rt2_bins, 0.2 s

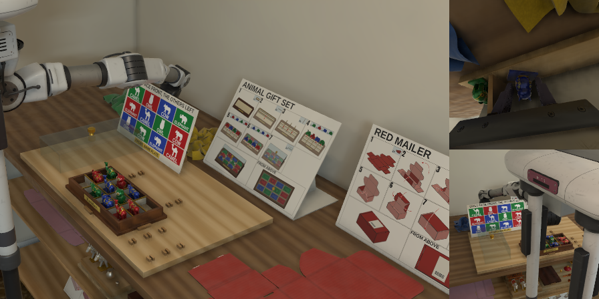R 793 71 47, -54 19 -82, -33 -94 0, 44. Base. Camera -499 -1272 913, 71 55 -44, 63 -77 5

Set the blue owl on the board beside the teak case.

0 127 128 127 128 128 128 152 128 128 128
